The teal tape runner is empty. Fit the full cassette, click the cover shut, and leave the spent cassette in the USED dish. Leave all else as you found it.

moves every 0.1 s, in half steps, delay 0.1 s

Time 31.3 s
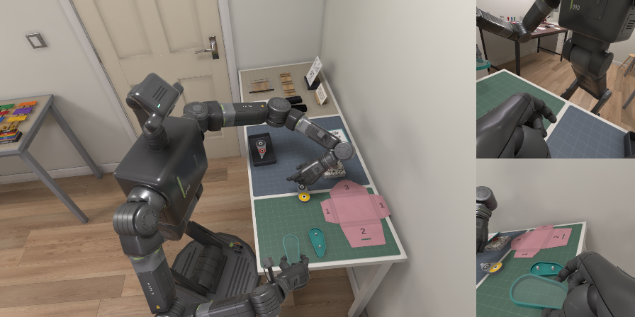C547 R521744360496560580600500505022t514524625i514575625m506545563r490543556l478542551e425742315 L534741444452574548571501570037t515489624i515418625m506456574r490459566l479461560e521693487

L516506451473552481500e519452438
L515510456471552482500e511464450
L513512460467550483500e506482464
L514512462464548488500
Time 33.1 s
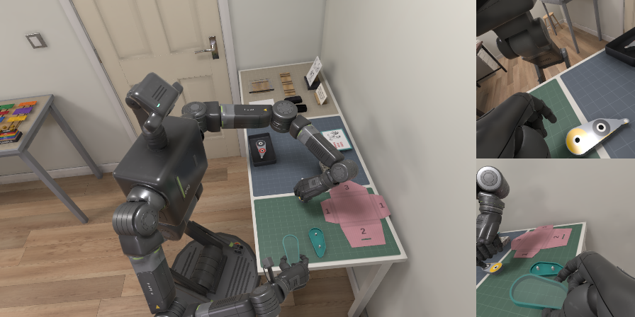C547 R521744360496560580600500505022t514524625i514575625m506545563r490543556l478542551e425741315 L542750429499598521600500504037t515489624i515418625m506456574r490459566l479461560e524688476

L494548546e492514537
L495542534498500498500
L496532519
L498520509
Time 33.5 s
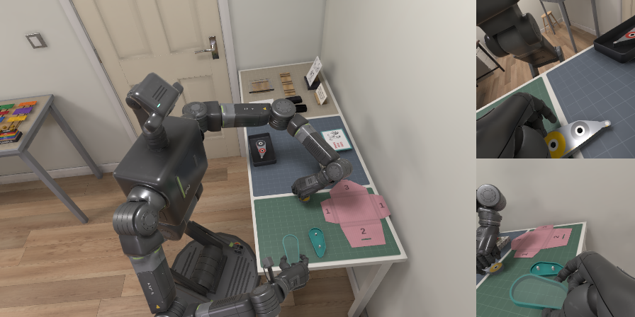C547 R521744360496560580600500505022t514524625i514575625m506545563r490543556l478542551e425742315 L542759436499598520600500504037t515489624i515418625m506456574r490459566l479461560e523691481

hold
hold
hold
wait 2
L497496503
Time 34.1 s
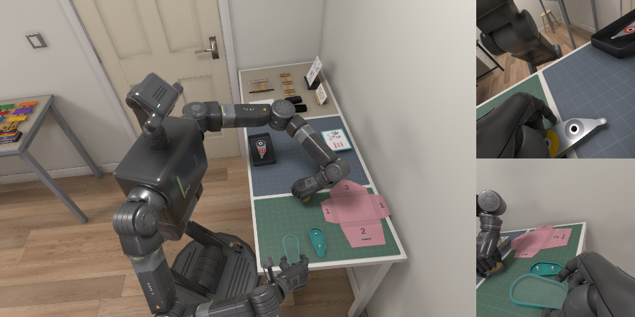C547 R521744360496560580600500505022t514524625i514575625m506545563r490543556l478542551e425742315 L542760436499598520600500504037t515489624i515418625m506456574r490459566l479461560e523691481

hold
L497496503
hold
hold
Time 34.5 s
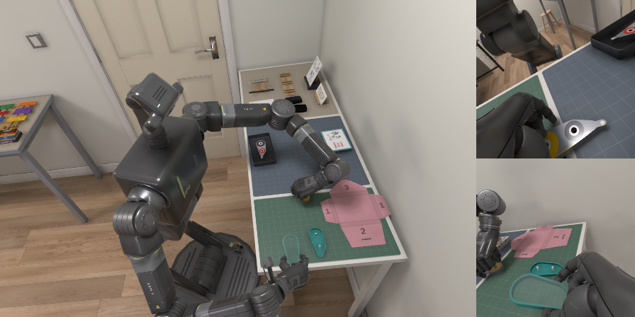C547 R521744360496560580600500505022t514524625i514575625m506545563r490543556l478542551e425742315 L541760437499598520600500504037t515489624i515418625m506456574r490459566l479461560e523691482

L498500500t500498500i500502500
Lt500495500i500505500
L498500500
Lt500496500i500505500
Lt500496500i500505500
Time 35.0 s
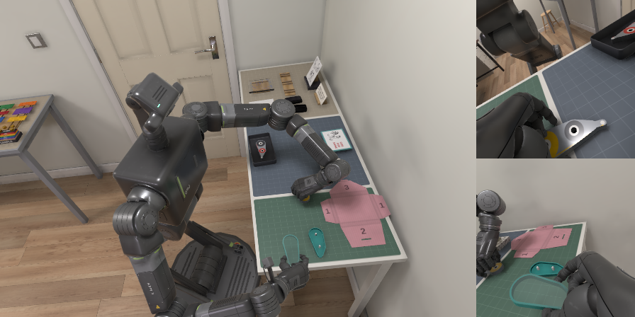C547 R521744360496560580600500505022t514524625i514575625m506545563r490543556l478542551e425742315 L541760437499598520600500504031t515485624i515422625m506456574r490459566l479461560e523691482

Li500505500
Lt500496500i500505500
Lt500496500i500504500
Lt500496500i500504500
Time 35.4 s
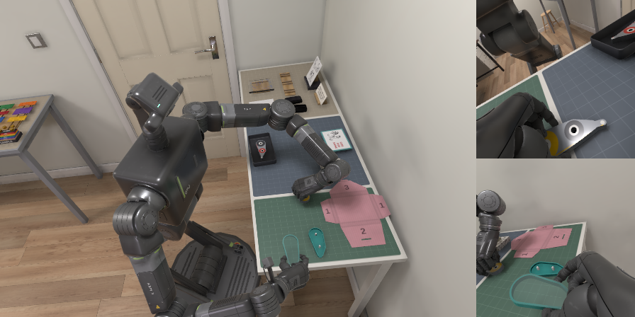C547 R521744360496560580600500505022t514524625i514575625m506545563r490543556l478542551e425742315 L541760437499598520600500504024t515481624i515428625m506456574r490459566l479461560e523691482

L498494500
L498476500t501491498i501510498m500500498r500500498l500500498
L498454500502498500500t501484497i502516496m500500497r500500497
L501442494507486503500t501484497i502516496m500500497l501500497
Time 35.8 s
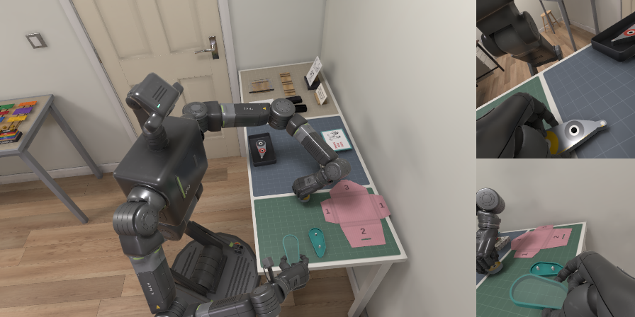C547 R521744360496560580600500505022t514524625i514575625m506545563r490543556l478542551e425742315 L541756437499598520600500504022t515480624i515429625m507456572r490459564l478461558e523689483

L503444487515470505500t501482497i502517496m500500497r500500497
L503454479522456505500t501482496m500500497r500500497l501499498e506482474
L504464472524448507500m500500497l501500498e506486470
L506472472525444509500i503518496m500500497r500500497l500500498e504494470
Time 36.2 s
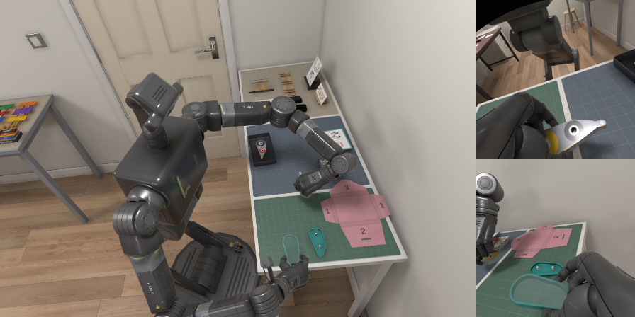C547 R521744360496560580600500505022t514524625i514575625m506545563r490543556l478542551e425742315 L542745432485593533593501537021t515479624i515429625m507456568r490460561l479460555e524686478

L506474474523442511500
L507478476522442514500m500500497r500499497l500500498
L507482476520442514500
L507488476516442515500t502483496m500500497r500499498l500499498
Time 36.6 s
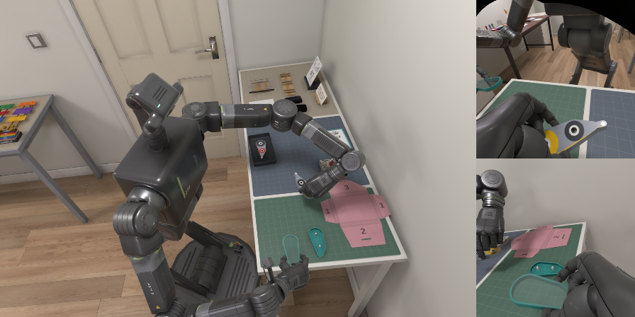C547 R521744360496560580600500505022t514524625i514575625m506545563r490543556l478542551e425742315 L543741427465586536573501568021t515479624i516429626m507456565r490459558l479460553e524687474

L507494476514440515500
L505498478509438514500e498508525
L506500480507438513500m500499499r499499499l500499499e495504540
L506498480504438509500
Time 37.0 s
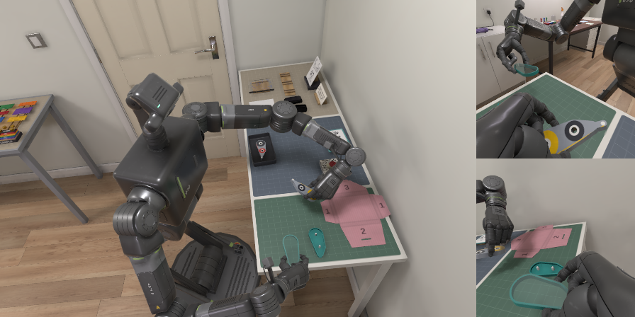C547 R521744360496560580600500505022t514524625i514575625m506545563r490543556l478542551e425742315 L544740421440578519532501595022t515479624i516429625m507456563r490458557l478459552e523689478

L503500479502438508500
L501498479501436506500
L501498479501436504500
L501496479500436500500e475492581
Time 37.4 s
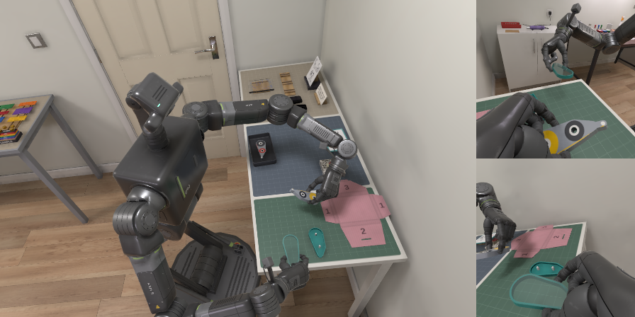C547 R521744360496560580600500505022t514524625i514575625m506545563r490543556l478542551e425741315 L544740416435575495493500600022t515479624i516429625m507455563r490458556l478458551e520690493

L499498480501436496500e473484580
L499496478502438491500e475476569
L497498478504438491500e476468559
L497496478506438490500
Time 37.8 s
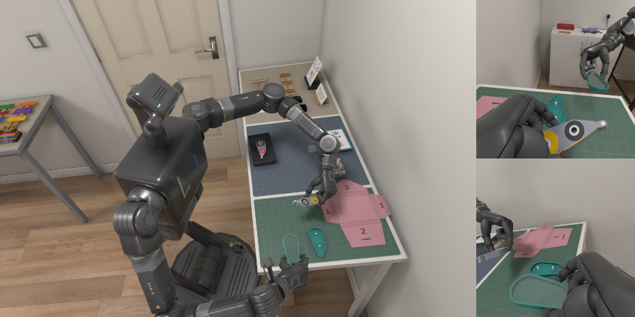C547 R521744360496560580600500505022t514524625i514575625m506545563r490543556l478542551e425742315 L545740411446578470450499587022t515479624i516429625m507455563r490458556l478458551e515685507

L497496478508442488500
L498496480506456490500
L498496484505468493500
L499500488505476497500
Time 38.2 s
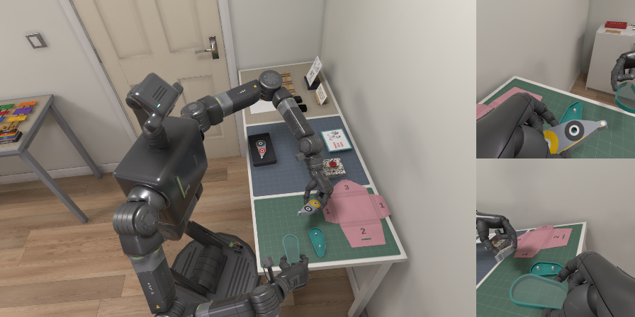C547 R521744360496560580600500505022t514524625i514575625m506545563r490543556l478542551e425742315 L545741406463583458425500566022t515479624i516429625m507455563r490458556l478458551e514673509

L500500492505478497500
L496500493505480497500e508448472
L494500491505480497500e504488491
L493506487511472495500e501544506
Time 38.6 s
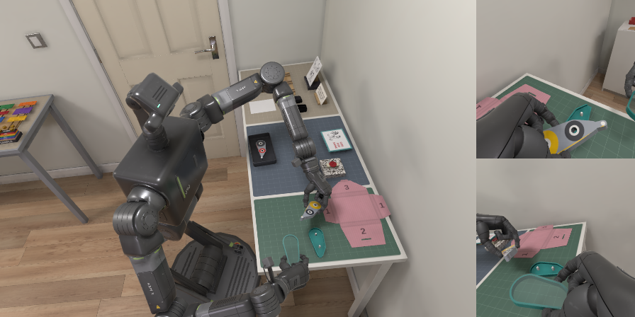C547 R521744360496560580600500505022t514524625i514575625m506545563r490543556l478542551e425741315 L545741404471586457416499554022t515479624i516429625m507455563r490458556l478458551e516664504

L498510482515458493500e507570503
L503510479517448492500
L502510473519446492500
L500514471519448494500
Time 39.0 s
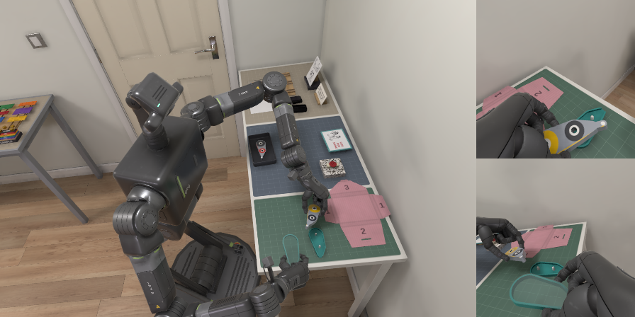C547 R521744360496561579600500505022t514524625i514575625m506545563r490543556l478542551e425742315 L546744400489591461403498524022t515479624i516429625m507455563r490458556l478458551e519675500

L499514476518454496500
L500510482516462496500
L497508488514470499500e515498439
L498504492508482498500e509496457
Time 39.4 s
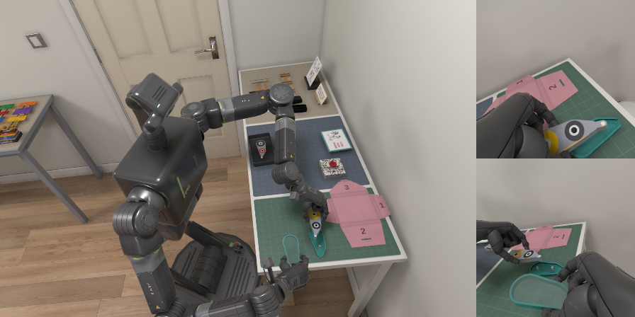C547 R521744360496560580600500505022t514524625i514575625m506545563r490543556l478542551e425742315 L546747396501596471400499494022t515479624i516429625m507455563r490458556l478458551e523678485

L500500498504492499500t503483496r500499499
L498500500
hold
hold
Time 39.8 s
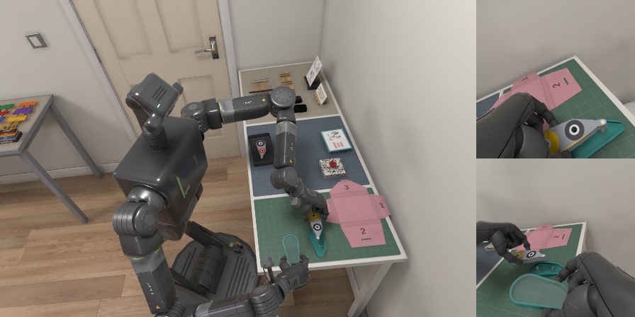C547 R521744360496560580600500505022t514524625i514575625m506545563r490543556l478542551e425742315 L546747396502596472400500492022t516479624i516429625m507455563r490457556l478458551e524677483

hold
L500508484504500499500
L502520465506500499500
L503526450507500496500
Rt502526492i504477495 L505528450507500496500
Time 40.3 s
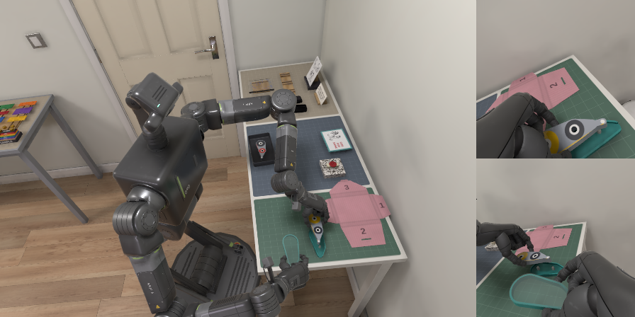C547 R521744360496560580600500505022t514524625i514575625m506545563r490543556l478542551e425742315 L547751390503597475400501492022t516479624i516429625m507455563r490457556l478458551e525680474

L504528464
L502524483e499510469
L499520496t500483496e499508486
L498514500500502498500
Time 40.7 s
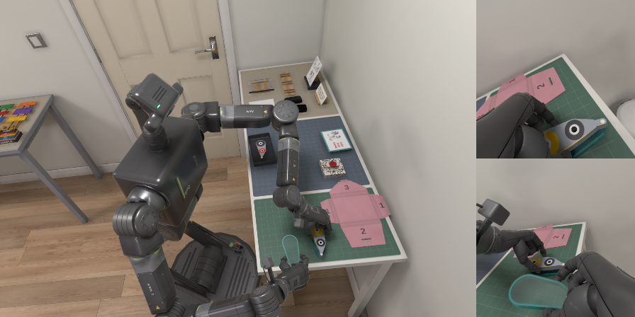C547 R521744359496560580600500505021t513524624i516576626m506545563r490543556l478542551e425742315 L548757384504597478400502492022t517479624i516429625m507455563r490457556l478458551e525683467

L498510502
L498502502500500500500
Rt505525493i502477495
hold
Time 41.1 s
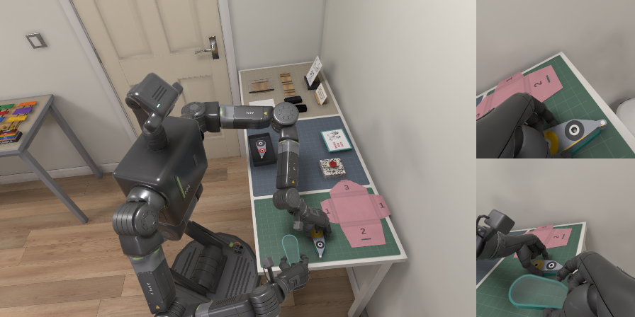C547 R521744360496560580600500505021t513524624i516576626m506545563r490543556l478542551e425741315 L548758384504597478400502492022t516479624i516429625m507455563r490457556l478458551e525684467

hold
hold
hold
hold
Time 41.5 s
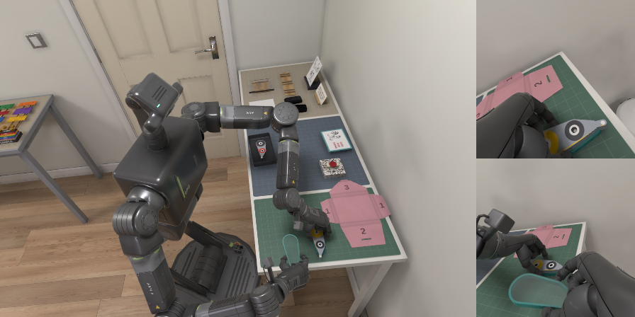C547 R521744360496560580600500505021t514525625i516576626m506545563r490543556l478542551e425741315 L548758384504597478400502492022t516479624i516429625m507455563r490457556l478458551e525684467

hold
Rt503523493i502478495 L500500502t501491499i501509498
Lt501500500i500501500
Rt503522494i501479496 L498500502t500501500i500499500
Rt503521494 Lt500501500i500498500
Ri502480496 Lt499502500i500498500
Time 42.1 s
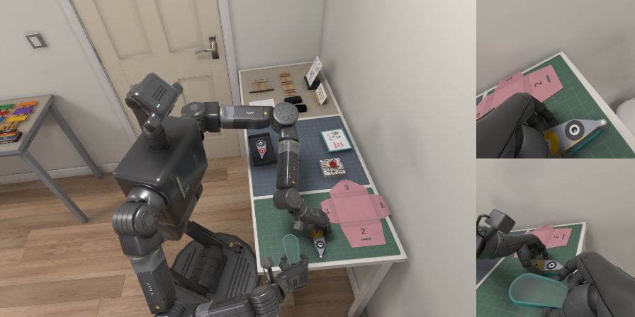C547 R521744360496560580600500505021t515525625i514576626m506545563r490543556l478542551e425741315 L548759384504597478400502492025t516481624i515427626m507455563r490457556l478458551e525684467

L499496504t499503500i500498500
L498478509496500499500t499509500i500491500m500501504r500501504l500501501
R503498503498500498500 L498460517489500498500t499511500i500491500m500501506l501502505
R522500514491500498500 L497462531477500499500t500506500m500500506r500502507l500501504
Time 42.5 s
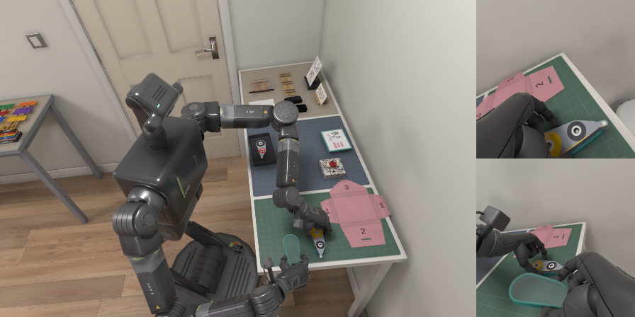C547 R521744359496561579600500505021t515525624i515577626m506545563r490543556l478542551e425741315 L548755386504597475400502492035t515489624i515420626m507456566r490458559l478460553e525682471

R545504525483500498500 L494474544467500499500t500501500m500500506l500501503
R572506535474500496500 L494484553461500499500m500500505r500499503l500500502e484514600
R585508542470502494500 L493484551461500499500m500501504r500500502
R583508541470502494500 L493488549461500499500r500500502l501500502
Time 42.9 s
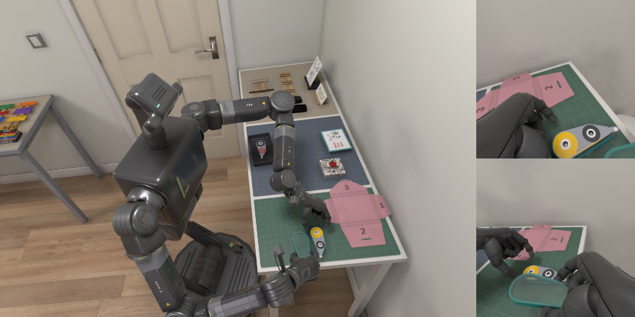C547 R535746366498573569600498505021t515525624i515577626m506545563r490543556l478542551e439739319 L547750394505587451400501492038t515490624i515417626m507456573r490458563l478460557e522685491

R571506533474502496500t502520495 L492486547461498499500
R555504524479502497500 L492488545465498498500r500500502l500500502
R537504518485502497500 L492488537471500498500m500500501r500501501l500500502
R517502511491500498500 L496492526479500499500
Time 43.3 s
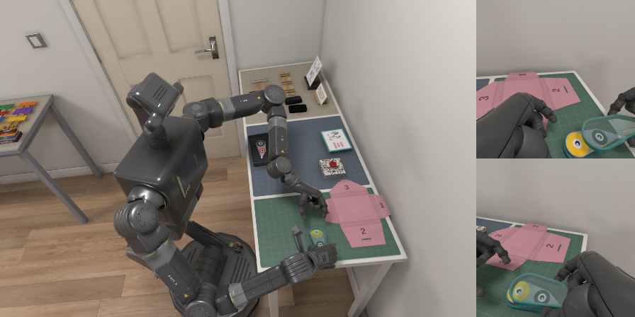C547 R547748371500582557600497505021t515525625i515577626m506545563r490543556l478542551e451736324 L546748403507572431400500491037t515490624i515417626m507457574r490459566l478460559e514691508

L498494517484500500500
R500498498 L498496509
hold
hold
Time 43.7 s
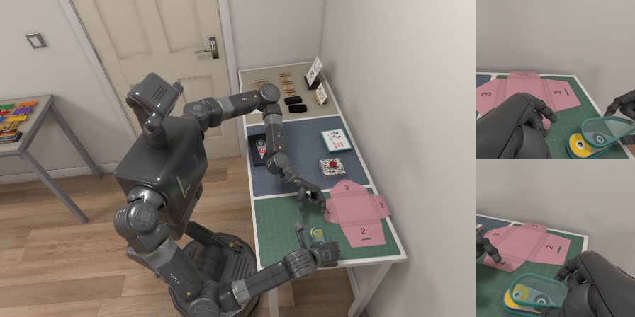C547 R548748371500583556600496505021t515525625i515577626m506545563r490543556l478542551e452736324 L545747405507567426400500491037t515490624i515417626m507457574r490460566l478460559e511692512

L498498498
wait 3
R495498497 L498498498
L497498497
hold
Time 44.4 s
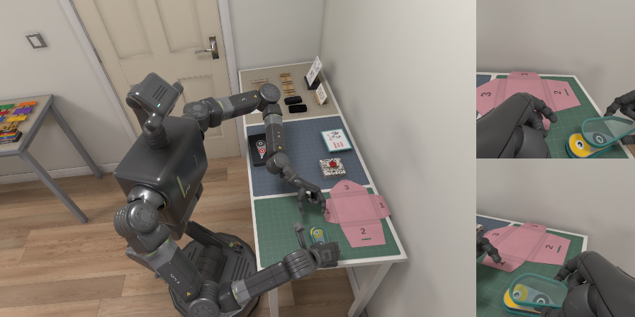C547 R548748371500583556600496505021t515525625i515577626m506545563r490543556l478542551e452736324 L545747405507567426400500491037t515490624i515417626m507457574r490460566l478460559e511692512

hold
hold
R497504521496498501500 Lt500495500i500505500
R497512540492496502500 Lt500489500i500511500
R496516544490496502500 Lt500489500i500511500
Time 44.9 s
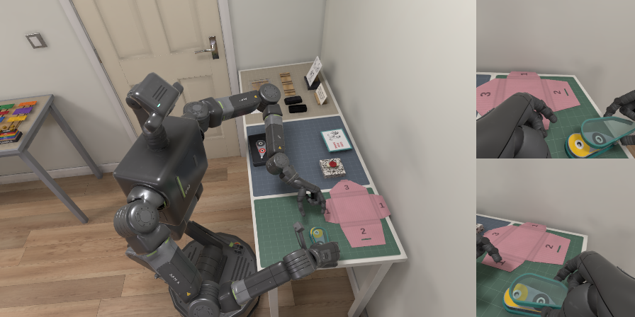C547 R548750375499584554600497507021t515525625i515577626m506545563r490543556l478542551e453736326 L545747404507567426400500491031t515485625i515422626m507457574r490460566l478460559e511692512

R496520536492498502500 Lt500490500i500512500
R498520517496498501500 Lt500490500i500513500
R498518500 Lt500490500i500511500
R499510488 Lt500490500
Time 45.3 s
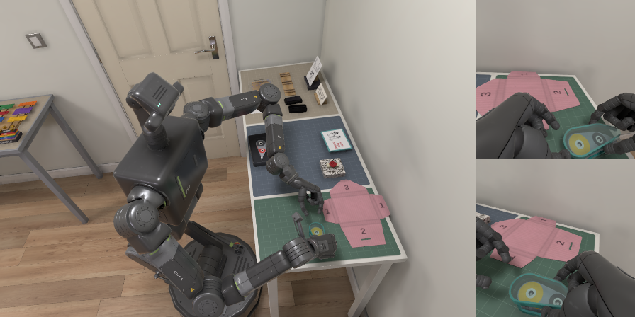C547 R547754379497586550600499508021t515525625i515577626m506545563r490543556l478542551e454737328 L545747405507567426400500491013t515474625i515435626m507457574r490460566l478460559e511692512

R499506486504500499500t501520494 L499498496t500497499i500505499m500500499
R499504488508500500500 L499498478506500501500t501492498i502510497m500500498r500500498l501500498e519490473
R498508492513502501500 L502500456512500499500t500499500i500501500m499500500r500500501l501501500e533488447
R499510494515502501500 L503500442515502501500t500495499i501504499m499500500r500499500l501500500e538488432
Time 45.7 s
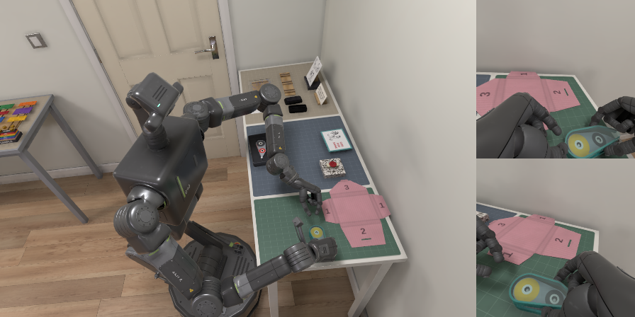C547 R548756377497585553600498508021t515525624i515577626m506545563r490543556l478542551e452738328 L546747402507569428400500491000t516466623i517445624m507457573r490460565l479460559e514691507

R499512494516500500500 L505502441516502500500t500491497i501508497m500500497r500499498l500500498e534490431
R499508496516500500500 L504504444515500501500t499501501i499496501m500500501r500500501l500500501e529490430
R497510497516500500500 L501510451515500501500r500500501
R498510498515500501500 L501518467l500500502
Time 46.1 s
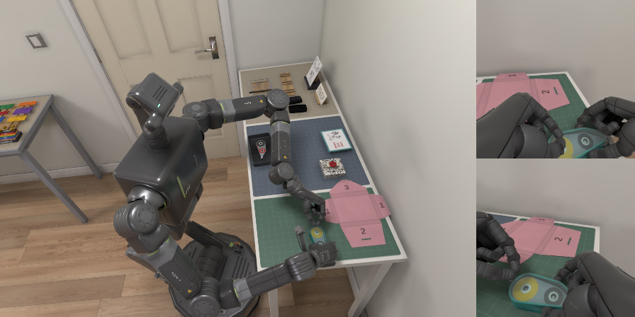C547 R548758377496578563600498508021t515525624i515577626m506545563r490543556l478542551e450739328 L547749390506576436400500491000t515463623i516446624m506457573r490460565l479461559e520689493

R498508498513500501500 L500526484506500501500
R498504500508500500500 L499526496i500499500
L498520500
R498502500 L498518500
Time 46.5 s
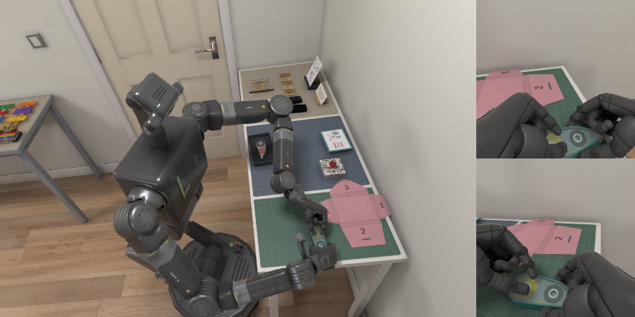C547 R548759376496573569600498508021t515525624i515577626m506545563r490543556l478542551e449740329 L547754387505579439400500491003t514466625i516441626m506457575r490460566l479461560e521692489

L498516500
R498502500 L498518500
R498504500 L498520500500500500500
L498526500t497500499e500510492
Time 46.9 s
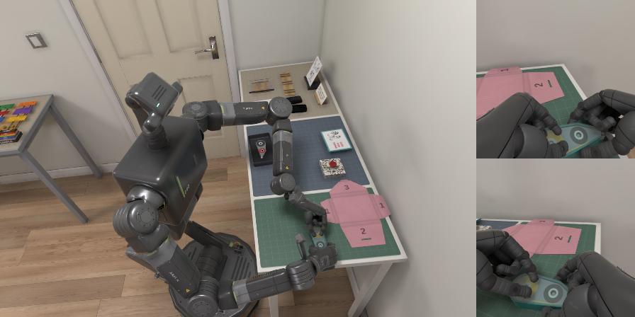C547 R548760376496573568600498507021t515525624i515577626m506545563r490543556l478542551e449740329 L547755387506578438400500492002t517466625i516441625m506457575r490460566l479461560e520694489

L498530498
L496532499t495500499
hold
Rt502518495 L496530499t497495499i500502499m500500499l500500499
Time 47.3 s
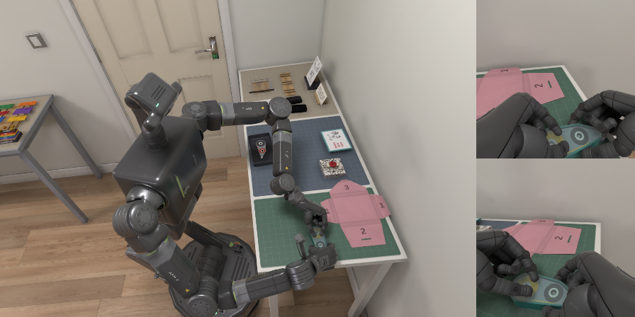C547 R547760376497573568600498507021t515526624i515578626m506545563r490543556l478542551e449740329 L548756387507578437400502491002t518467624i517442625m506457575r490460566l479461560e520694489

Lt498489497i501509497m500500497r500500497l500500497
Lt499483494i502515494l501500497
R498500500t501509498i501489499 L494518499t498488496i501511496l501500499
R498498500500500500500t500501500i500501500 L488498503t497510502i499491502m500500501r500500501
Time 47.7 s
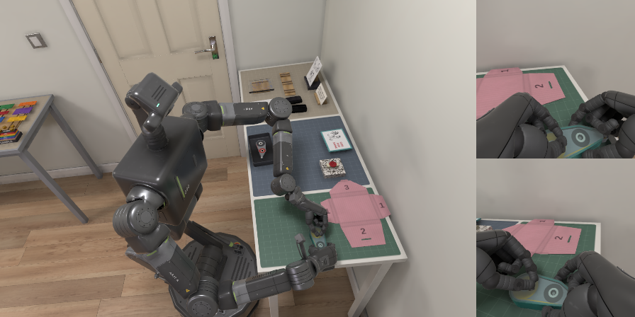C547 R547760376496573569600498507021t515525624i515577626m506545563r490543556l478542551e449740329 L548756387507578438400502491000t519458621i517448623m506457572r490460563l479461557e521694489

R498496500t500499500 L490474509501502504500t496530503i497471503m500500502r500500502l500500502
Rt500499500i500502500 L492452518496504501500t497535502i498466502r500500502e498468527
Rt500499500i500502500 L491438535490512500500t499527500i499474500m500500501
Rt500498500i500503500 L487442560484520502500t500513500r500500501l500500501
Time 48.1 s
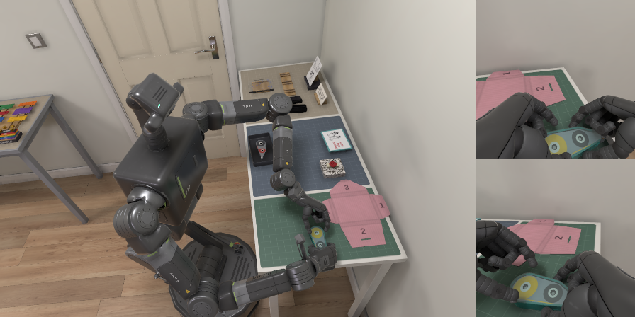C547 R547760376496573569600498507024t515523624i515580626m506545563r490543556l478542551e449741329 L546749391503577436400500495039t515490624i515415626m506457574r490460566l479461559e520689496

Rt500488500i500507500m500499504r500500503l501498502 L486446575478526503500
Rt500487500m500499507r500499504l500499503 L486448581474530502500
R498492500i500503499m500498507r500498507l501498506 L486452573476528501500
R500482500t500495500i500499499m500500506r500499504l500499504 L488458564478524503500
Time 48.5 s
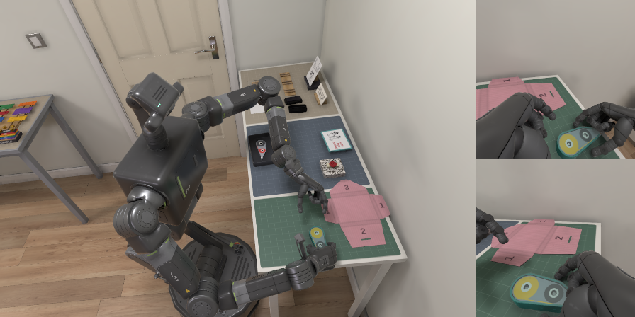C547 R547759377496573568600498507039t515511624i515586626m506543569r490541560l478541554e449740329 L543738406489565425401499514046t515495625i515412625m506457574r490460566l479461560e508684519

R498466492502500500500m500500504r500500504 L489464550482520502500
R493454479504500501500m500501503r500500502l500500502 L492474537488516501500
R481444461508500500500r500500502 L495484522492510500500
R468440440513500501500m500500501r500500502 L498492509
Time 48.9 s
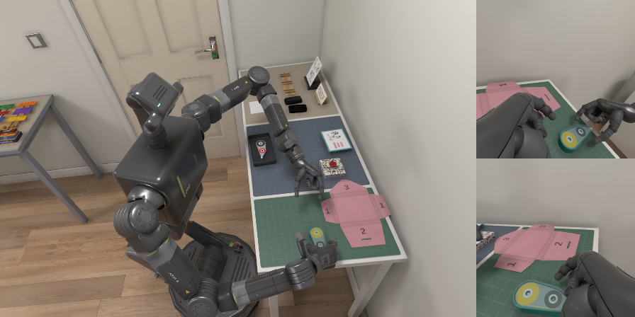C547 R546751373496571571600498507040t515509625i515585625m506544574r490541564l478540558e449739326 L542732415480557421403501525046t515495625i515412625m506457574r490460566l479461560e501679527

R457438426515498503500l500500501
R454440424517498504500r500499501
R457444430517498502500r500499501
R464452440515498503500l501499501 L498498498
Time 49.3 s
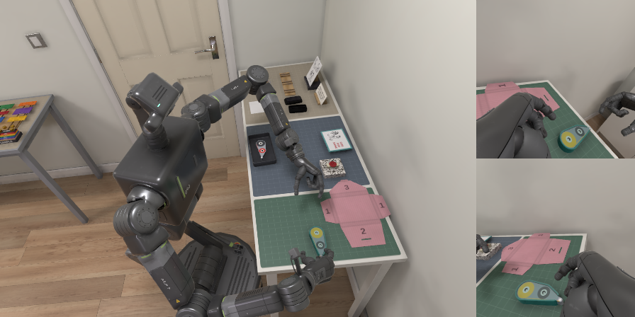C547 R538738358495562578600499507040t515509625i515585625m506543574r490540565l478540559e443736316 L542732415479557420403501526046t515495625i515412625m506457574r490460566l479461560e500679528

R471462453511498502500
R478472466509498502500
R484482477
R493490489
